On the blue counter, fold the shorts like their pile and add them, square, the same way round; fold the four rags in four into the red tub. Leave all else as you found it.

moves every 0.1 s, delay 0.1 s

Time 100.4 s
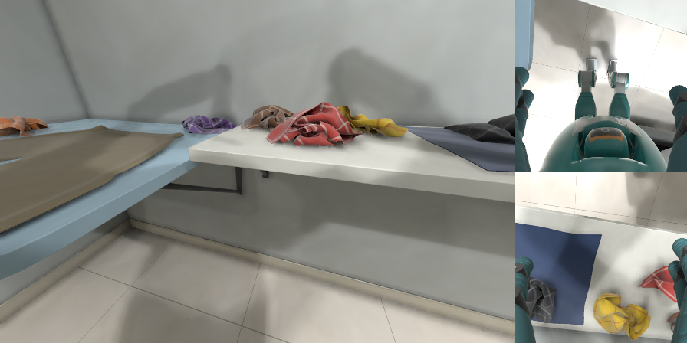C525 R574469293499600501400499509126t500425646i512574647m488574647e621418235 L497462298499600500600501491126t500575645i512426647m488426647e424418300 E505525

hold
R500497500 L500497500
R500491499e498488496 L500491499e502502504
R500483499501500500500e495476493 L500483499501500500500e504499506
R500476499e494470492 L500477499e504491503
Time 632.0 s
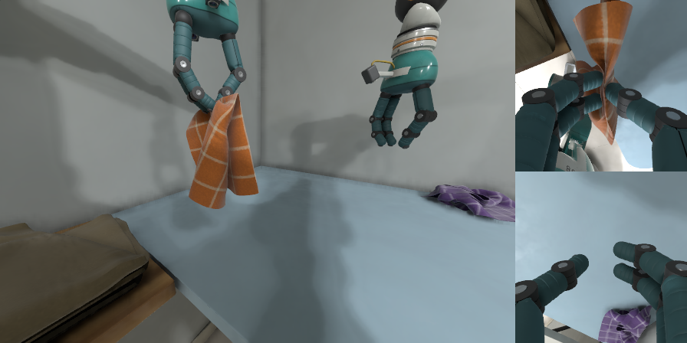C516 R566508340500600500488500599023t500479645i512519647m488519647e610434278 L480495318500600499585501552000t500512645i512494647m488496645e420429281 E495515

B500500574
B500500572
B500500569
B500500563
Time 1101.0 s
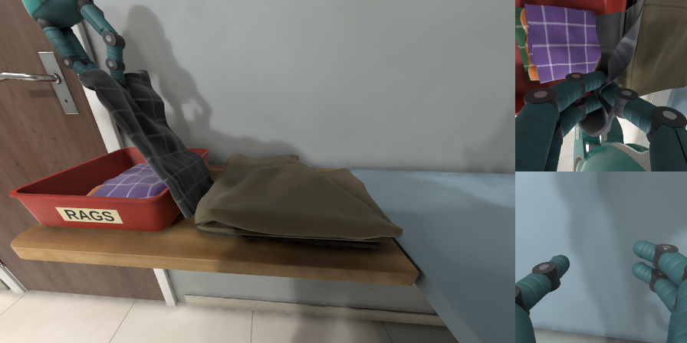C524 R622505274500600500484500599060t500461646i512538647m488538647e623446200 L437499331539592498592461496000t500509645i512496646m488496646e370450273 E530525

L490508501500500499500
L490507501
L491506500
L494505500
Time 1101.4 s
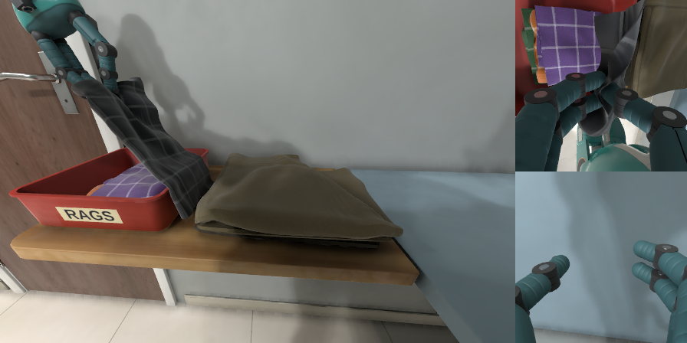C524 R622505274500600500484500599060t500461646i512538647m488538647e623445200 L433502332540591498591460496000t500509645i512496646m488496646e368452270 E530525

L497502500500500499500
hold
hold
hold
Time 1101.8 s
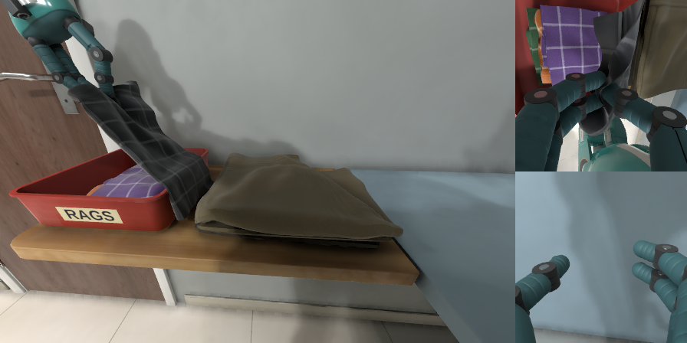C524 R622505274500600500484500599060t500461646i512538647m488538647e623445200 L431504331541591498591459496000t500509645i512496646m488496646e368452269 E530525

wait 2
L499500500500500501500
L497500500
L494500500500500501500
L492499500500500502500
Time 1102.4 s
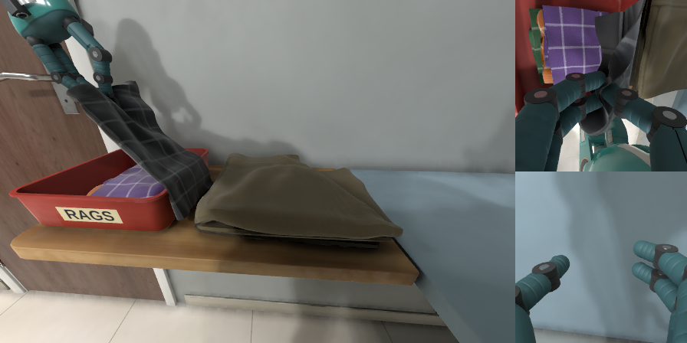C524 R622505274500600500484500599060t500461646i512538647m488538647e623445200 L430504331540592498591460495000t500509645i512496646m488496646e368452269 E530525

L492499500
L492499501500500502500
L492499501500500502500
L492500500500500502500
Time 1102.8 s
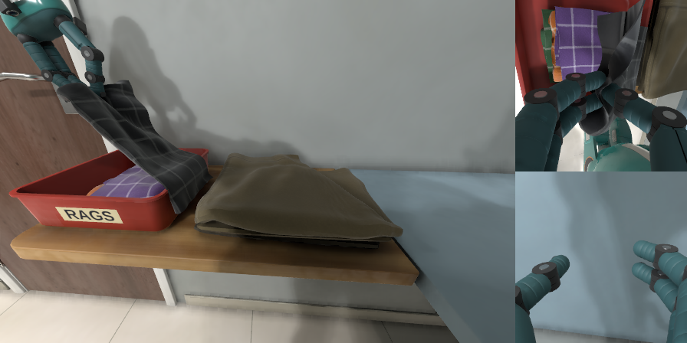C524 R622505274500600500484500599060t500461646i512538647m488538647e623445200 L427503332537593498593463495000t500509645i512496646m488496646e368452268 E530525

L492500500
L492499500500500502500
L492499500500500502500
L492499500500500502500
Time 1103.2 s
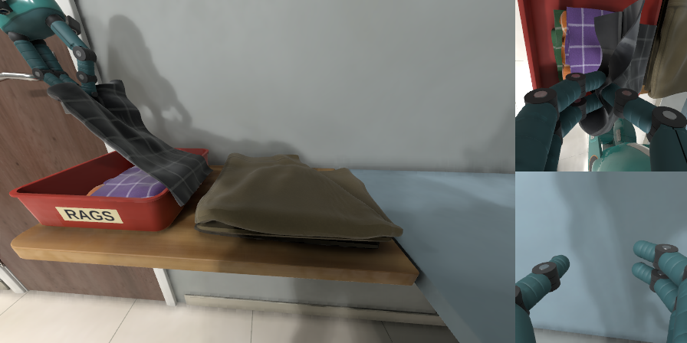C524 R622505274500600500484500599060t500461646i512538647m488538647e623445200 L423503332535594498594465495000t500509645i512496646m488496646e368452267 E530525

L492499501500500502500
L492500501500500503500
L492500500500500503500
L493500500500500502500
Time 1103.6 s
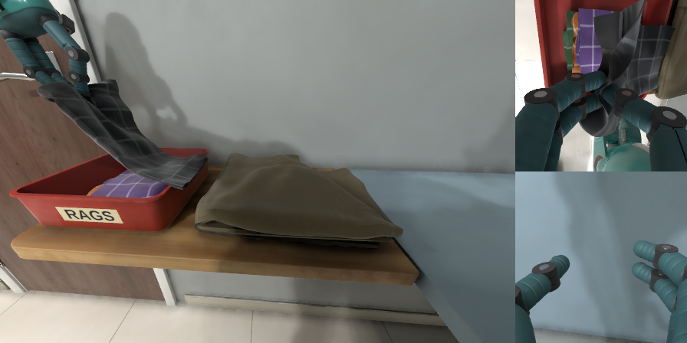C524 R622505274500600500484500599060t500461646i512538647m488538647e623445200 L419503332531595498595469495000t500509645i512496646m488496646e368451267 E530525

L494500500500500502500
L495500500
L497500500501500501500
hold
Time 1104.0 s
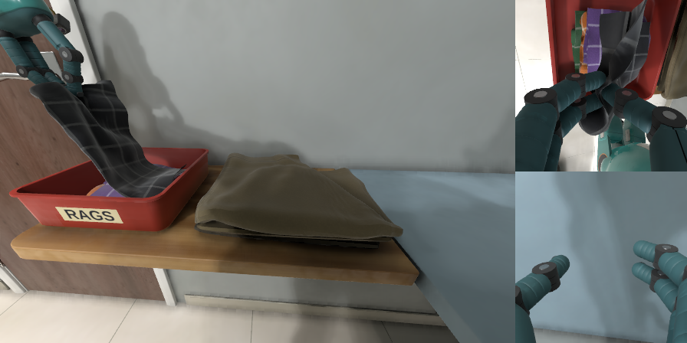C524 R622505274500600500484500599060t500461646i512538647m488538647e623445200 L417503332529596498596471495000t500509645i512496646m488496646e368451266 E530525

L501500500500500500500
hold
hold
hold
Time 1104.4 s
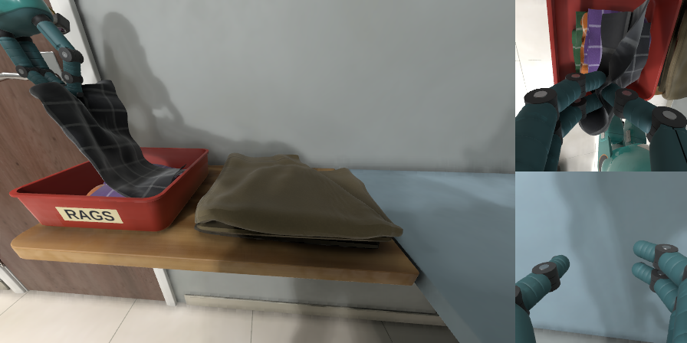C524 R622505274500600500484500599060t500461646i512538647m488538647e623445200 L417503332529596499596471495000t500509645i512496646m488496646e368451266 E530525

hold
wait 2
L500502500e500504502
L500504500500500501500
L500507499500500502500
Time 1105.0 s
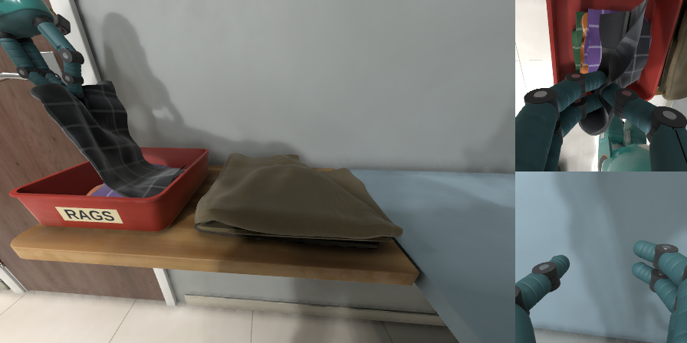C524 R622505274500600500484500599060t500461646i512538647m488538647e623445200 L417504332529596499596471495000t500509645i512496646m488496646e367451266 E530525

L500510499500500503500
L501511499500500503500
L501511499500500503500
L503510500500500505500
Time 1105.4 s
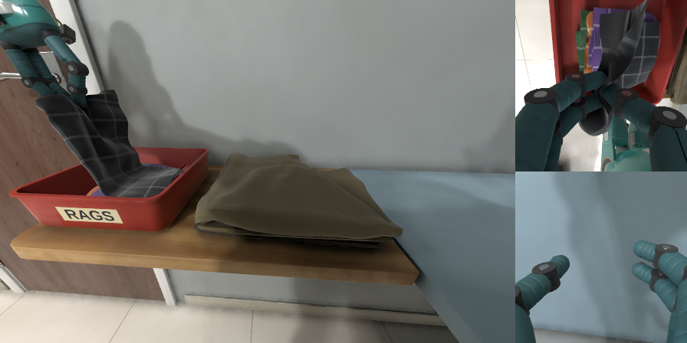C524 R622505274500600500484500599060t500461646i512538647m488538647e623445200 L417508332524597499597476495000t500509645i512496646m488496646e368451267 E530525

L505509499500499506500
L506509500501500506500
L507508500501500506500
L509507500500500507500
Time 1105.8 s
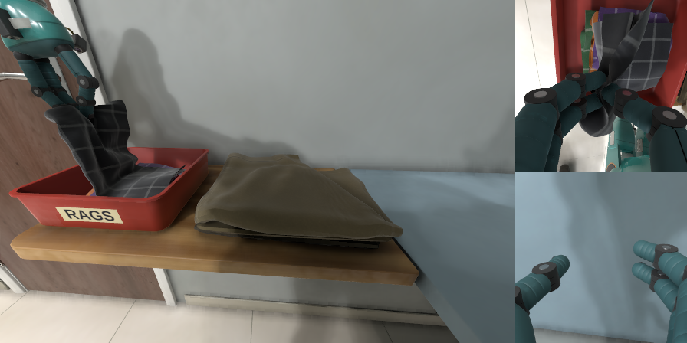C524 R622505274500600500484500599060t500461646i512538647m488538647e623445200 L419512332516599499599484495000t500509645i512496646m488496646e369449269 E530525

L510505499500500507500
L511504499500500507500
L511504499500500506500
L510504500500500506500
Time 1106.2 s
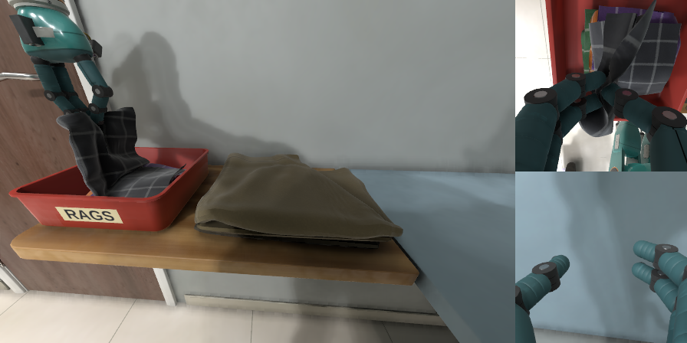C524 R622505274500600500484500599060t500461646i512538647m488538647e623445200 L423514331505600500600495495000t500509645i512496646m488496646e371448275 E530525

L510504500501500506500
L511505500501500506500
L511505499500500505500
L510505499500500504500
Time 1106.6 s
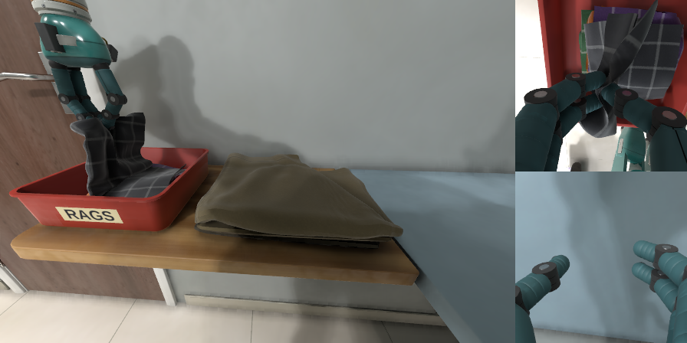C524 R622505274500600500484500599060t500461646i512538647m488538647e623445200 L428516331496600500600504495000t500509645i512496646m488496646e374446282 E530525

L510505500500500505500
L510505499500500505500
L510505499500500505500
L510505500500500504500
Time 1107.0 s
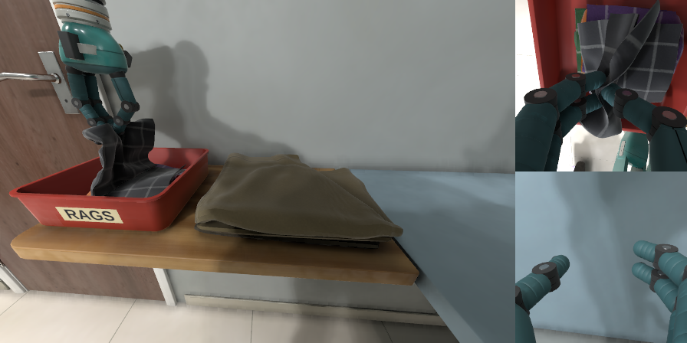C524 R622505274500600500484500599060t500461646i512538647m488538647e623445200 L432518331489599501599511495000t500509645i512496646m488496646e377446288 E530525

L510505500500500504500
L509506499500500504500
L509507499500500504500
L509507499500500504500
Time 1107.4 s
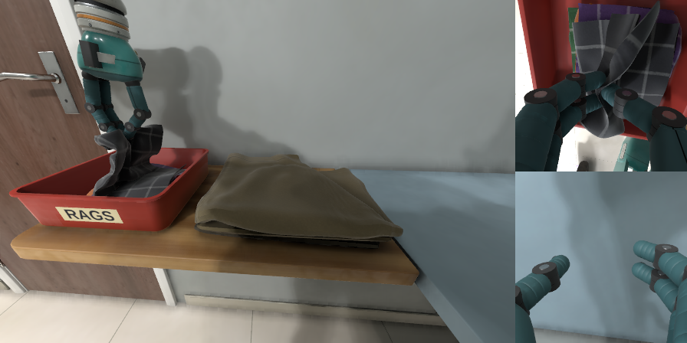C524 R622505274500600500484500599060t500461646i512538647m488538647e623445200 L436521331483598501598517495000t500509645i512496646m488496646e382446295 E530525

L508507500500500504500
L508507500500500504500
L509507500500500504500
L509507499501500504500
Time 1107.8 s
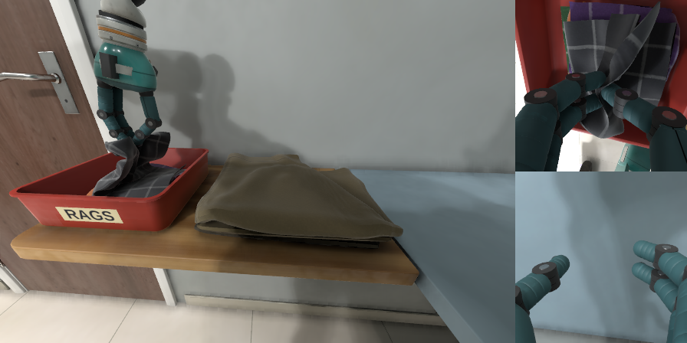C524 R622505274500600500484500599060t500461646i512538647m488538647e623445200 L440524330476597501597524495000t500509645i512496646m488496646e387446301 E530525

L508508499501500504500
L507508499500500503500
L507508500500500503500
L507509500500500504500
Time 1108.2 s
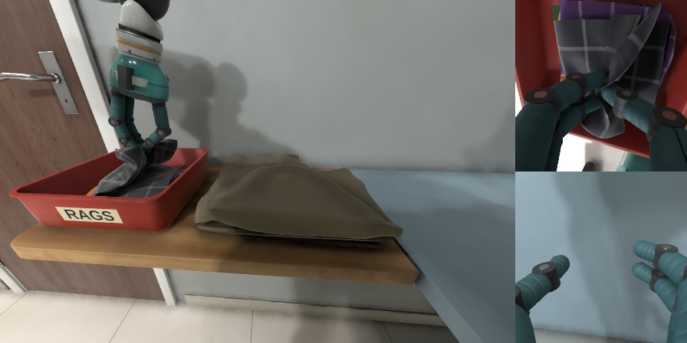C524 R622505274500600500484500599060t500461646i512538647m488538647e623445200 L443527330471596501596529495000t500509645i512496646m488496646e392448307 E530525

L507509500500500504500e514500512
L506507500
L504504500500500502500
hold
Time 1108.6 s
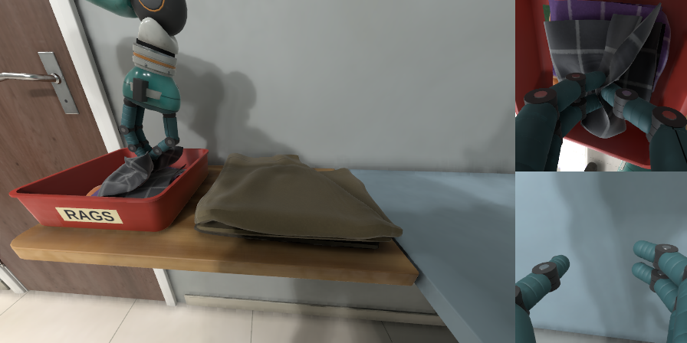C524 R622505274500600500484500599060t500461646i512538647m488538647e623445199 L446531330466594502594534495000t500509645i512496646m488496646e397448312 E530525

L501500500
hold
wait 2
L501502500
L502505499
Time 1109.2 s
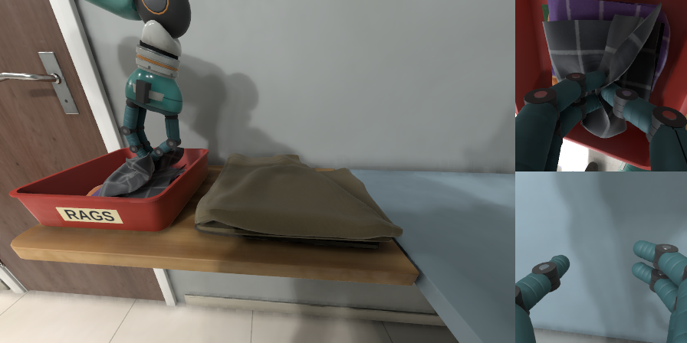C524 R622505274500600500484500599060t500461646i512538647m488538647e623446200 L446531330466594502594534495000t500509645i512496646m488496646e399449313 E530525

L503506499
L503505499
L502505499500499499500
L502505499
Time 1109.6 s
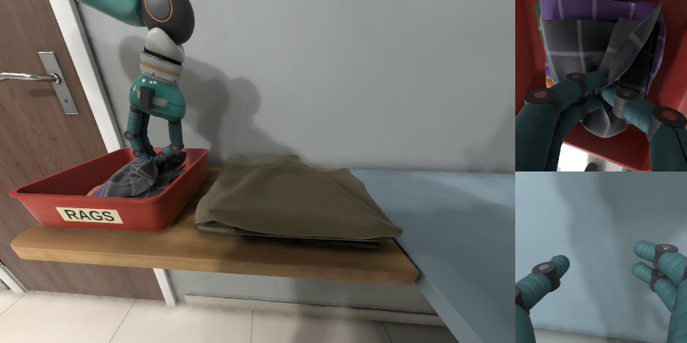C524 R622505274500600500484500599060t500461646i512538647m488538647e623446200 L447533330466594501594534495000t500509645i512496646m488496646e400449314 E530525

hold
hold
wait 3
L500500500500500499500t500475485i500520489m500521488
L501500500500500497500t500485491i500510493m500510493
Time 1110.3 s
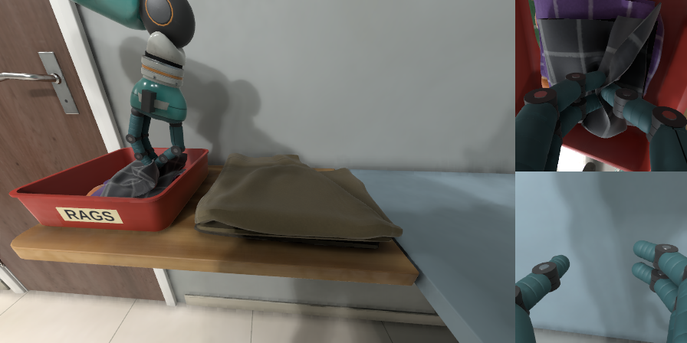C524 R622505274500600500484500599060t500461646i512538647m488538647e623446200 L448534330467594501594534496000t500509645i512496646m488496646e400450314 E530525

L501500500500500496500t500501499i500494499m500494499
L501500500500501497500t500511501i500485500m500485500
L501501500500501497500t500513502i500485501m500485501
L501501500500500496500t500512502m500487501
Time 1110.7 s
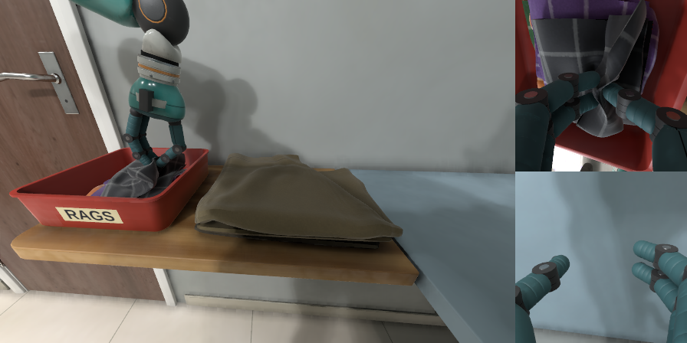C524 R622505274500600500484500599060t500461646i512538647m488538647e623445200 L448535330471596501596529495009t500514644i512488646m488488646e398450313 E530525

L500500500500500496500t500504501i500495501m500495501
L500500500500500497500i500499500m500499500
L501501500500500497500t500499500
L501501500500500497500
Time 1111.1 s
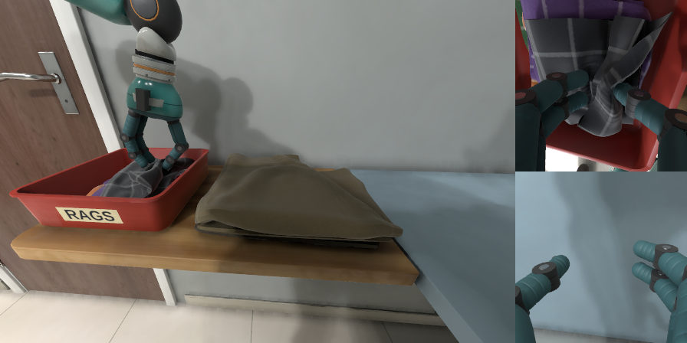C524 R622505274500600500484500599060t500461646i512538647m488538647e623446200 L449535330476597501597524495023t500521646i512480647m488480647e396449311 E530525

L500500500500500498500
hold
L500500500
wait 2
L499500500500500497500
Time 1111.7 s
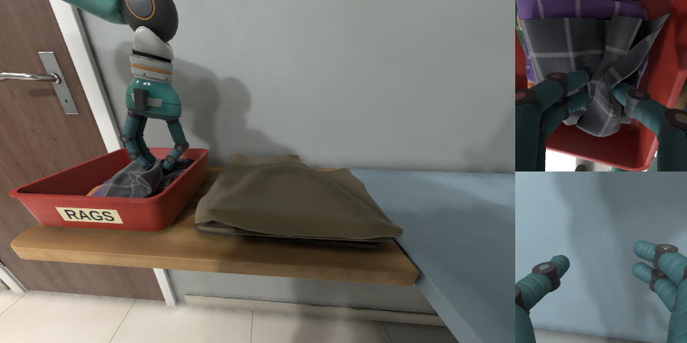C524 R622505274500600500484500599060t500461646i512538647m488538647e623446200 L449535329479598501598521495023t500520646i512481646m488480647e395449310 E530525

L499499500500500495500
L499499499500500492500
L498499499499500490500
L498499499499500489500
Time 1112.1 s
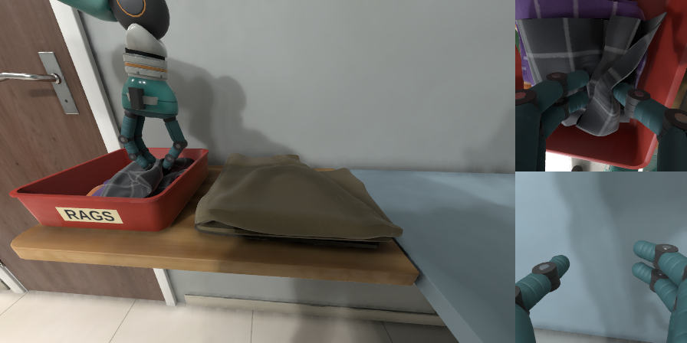C524 R622505274500600500484500599060t500461646i512538647m488538647e623446200 L449535329486599501599514495023t500520646i512481646m488480647e391449307 E530525

L498499499500500489500
L498499498500500489500
L498499498499500489500
L498500499499500488500
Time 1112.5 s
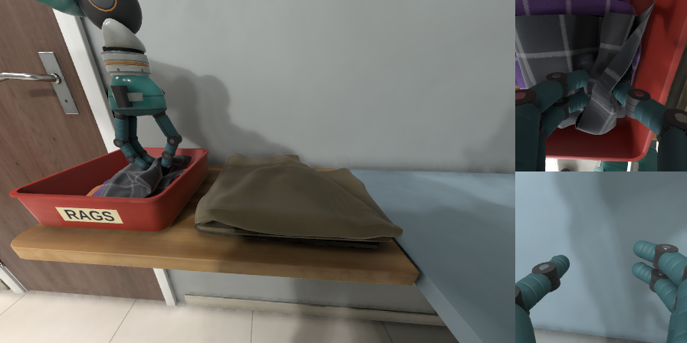C524 R622505274500600500484500599060t500461646i512538647m488538647e623446200 L448534329503600500600497495023t500520646i512481646m488480647e384447299 E530525

L498500500500500488500
L499500499500500489500
L501500497499500490500
L502500496499500490500
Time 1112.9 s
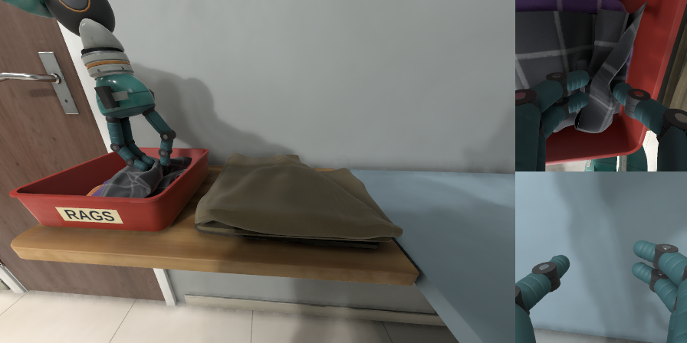C524 R622505274500600500484500599060t500461646i512538647m488538647e623446200 L448534328520598499598480495023t500520646i512481646m488480647e379446291 E530525

L503500496500500490500
L504500496500500492500
L505500497499500493500
L506500498
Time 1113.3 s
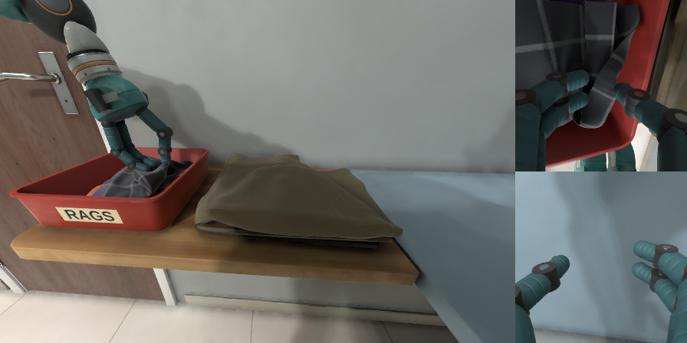C524 R622505274500600500484500599060t500461646i512538647m488538647e623446200 L450534326534594499594466495023t500520646i512481646m488480647e377446287 E530525

L506500499500500499500
L507500499
L507500498
L507500498
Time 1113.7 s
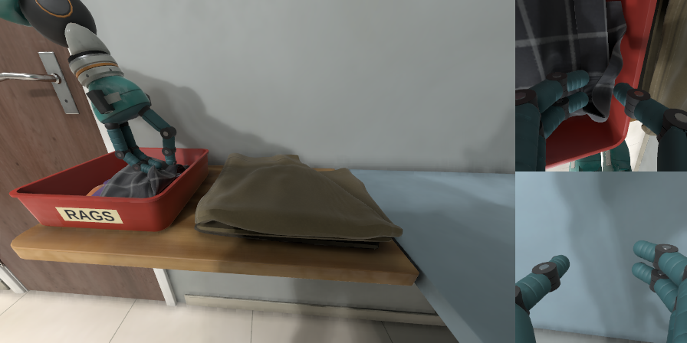C524 R622505274500600500484500599060t500461646i512538647m488538647e623446200 L453534326537593498593463495023t500520646i512481646m488480647e377446288 E530525

L506500499
L506500499
L506499499
L505499499
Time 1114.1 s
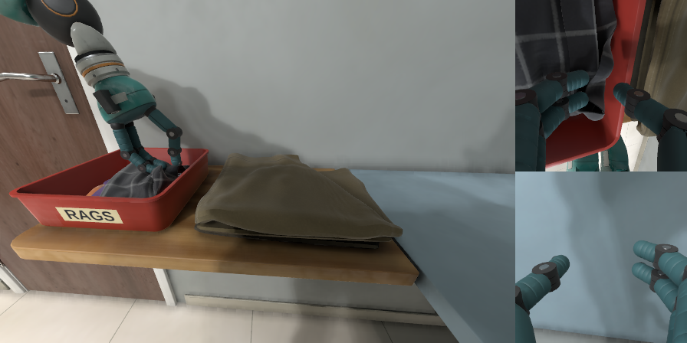C524 R622505274500600500484500599060t500461646i512538647m488538647e623446200 L455534325537593498593463495023t500520646i512481646m488480647e378446289 E530525

L504500499
hold
L501500500
hold
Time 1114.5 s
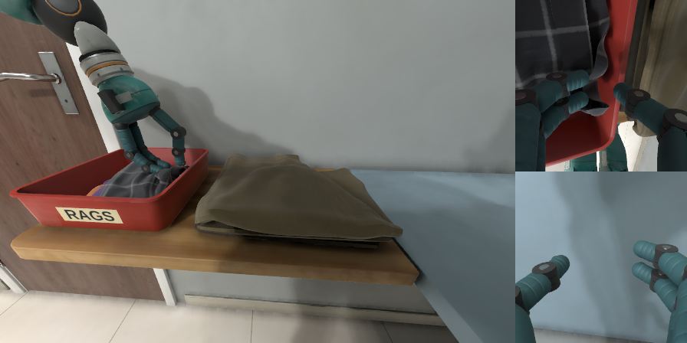C524 R622505274500600500484500599060t500461646i512538647m488538647e623446200 L457534325537593498593463495023t500520646i512481646m488480647e379446291 E530525

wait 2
L502499499
L504498498
L506497496
L507496496
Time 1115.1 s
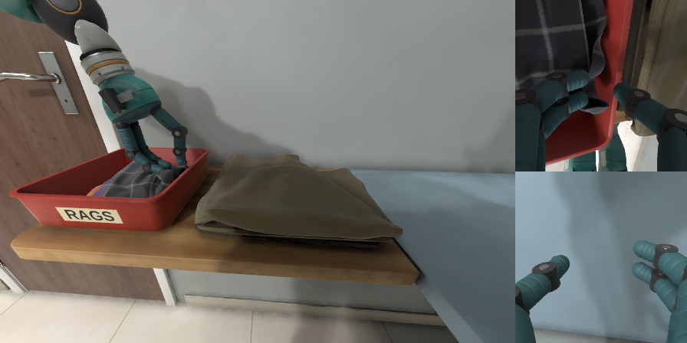C524 R622505274500600500484500599060t500461646i512538647m488538647e623446200 L458534324537593498593463495023t500520646i512481646m488480647e379446291 E530525

L507493497500500501500
L505491499500500503500
L503490501500500503500
L501490502500500503500
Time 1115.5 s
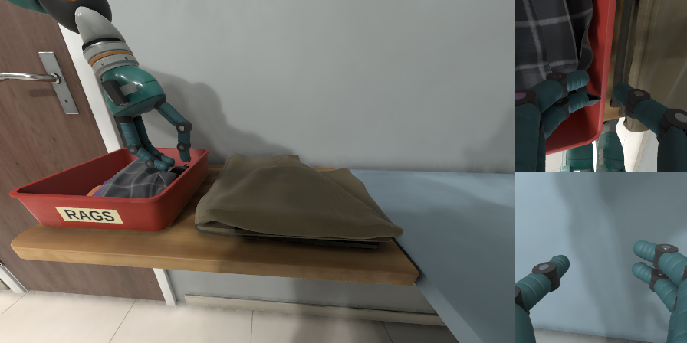C524 R622505274500600500484500599060t500461646i512538647m488538647e623446200 L461531323535594498593465495023t500520646i512481646m488480647e380446292 E530525

L499490502500500504500
L497490503500500505500
L496490504500500505500
L496490503500500505500
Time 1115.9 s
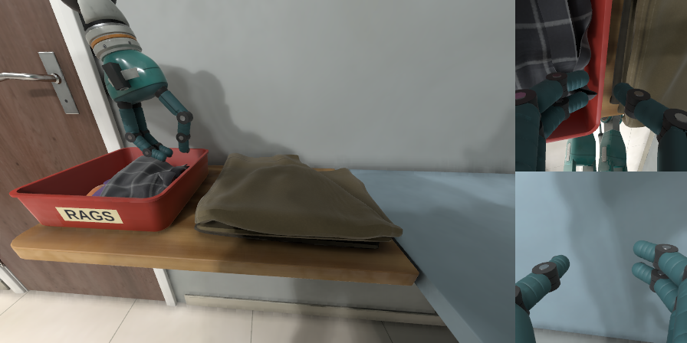C524 R622505274500600500484500599060t500461646i512538647m488538647e623446200 L460526324529596499595470495023t500520646i512481646m488480647e380446293 E530525

L497490503500500504500
L497490503500500504500
L497490503500500505500
L496490503500500505500
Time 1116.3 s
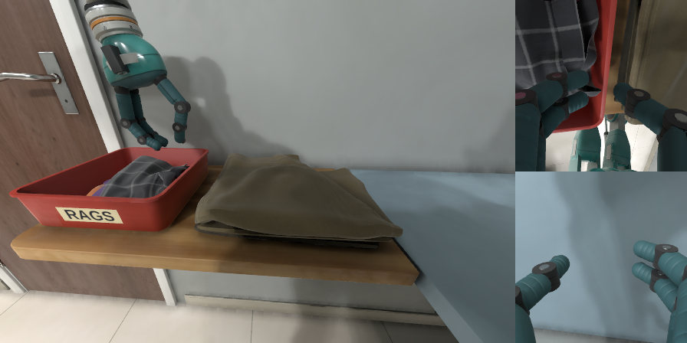C524 R622505274500600500484500599060t500461646i512538647m488538647e623446200 L459522326523597499597477495023t500520646i512481646m488480647e381446293 E530525

L495491504500500504500
L494493505500500504500
L493495505501500505500
L493495505501500505500
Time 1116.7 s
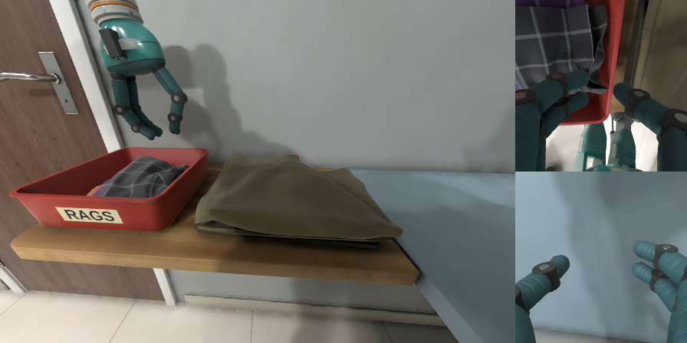C524 R622505274500600500484500599060t500461646i512538647m488538647e623446200 L456518327516599499599484495023t500520646i512481646m488480647e382445294 E530525

L492494505500500504500
L492494505500500504500
L492495505500500504500
L492495505500500505500
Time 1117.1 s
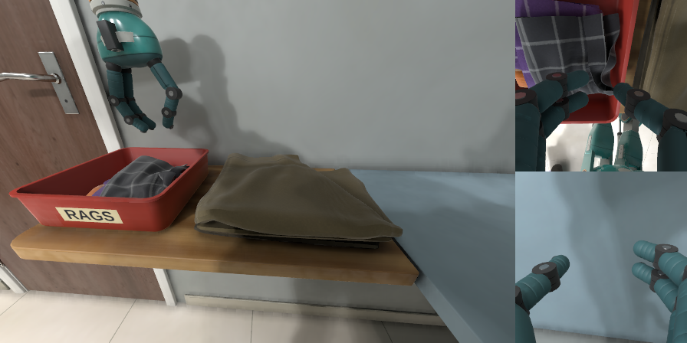C524 R622505274500600500484500599060t500461646i512538647m488538647e623446200 L452516330509600500599491495023t500520646i512481646m488480647e382445295 E530525

L492495505500500505500
L493495505500500504500
L494496504500500503500
L496497503500500503500
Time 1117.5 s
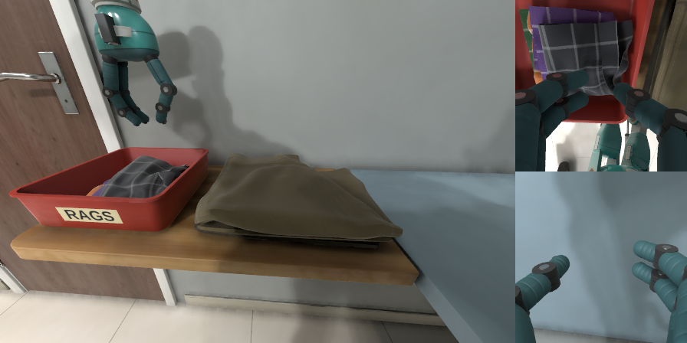C524 R622505274500600500484500599060t500461646i512538647m488538647e623446200 L449513332503600500600497495023t500520646i512481646m488480647e383445296 E530525

hold
L499500500
hold
L500500500
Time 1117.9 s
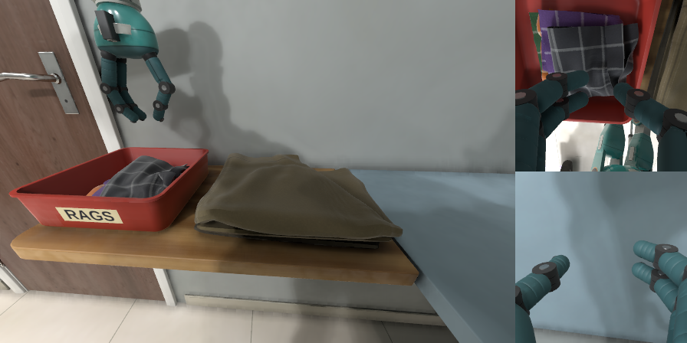C524 R622505274500600500484500599060t500461646i512538647m488538647e623446200 L448512333500600500600500495023t500520646i512481646m488480647e383445296 E530525

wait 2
L501502498500500499500t500508500i500492500m500492500
L501503496500500497500t500517500i500483500m500484500
L501505494500500496500t500518500i500483500m500483500
L501507493500500495500i500488500
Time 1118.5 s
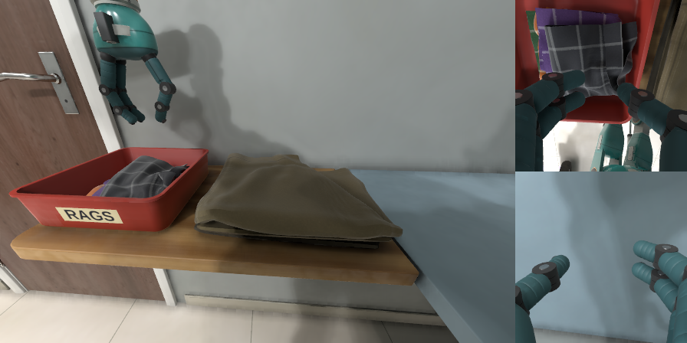C524 R622505274500600500484500599060t500461646i512538647m488538647e623445200 L448513332502600500600498495036t500527646i512474647m488474647e382445295 E530525

L501508493500500494500
L502508493500500494500
L502507493500500494500e493504491
L502507492500500494500
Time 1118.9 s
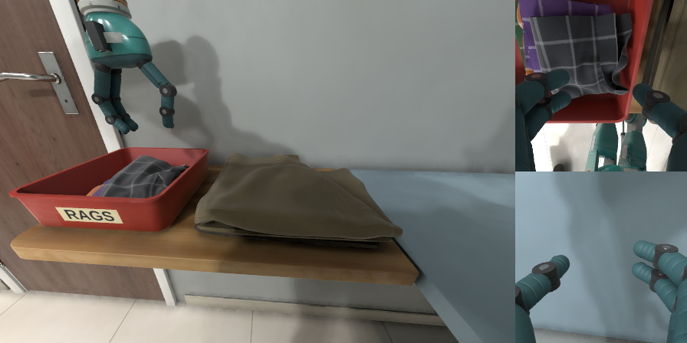C524 R622505274500600500484500599060t500461646i512538647m488538647e623446200 L449516329510599500599490495059t500539646i512463646m488463647e380445291 E530525

L502507492500500494500
L501508492500500494500
L502508493500500494500
L502508493499500494500
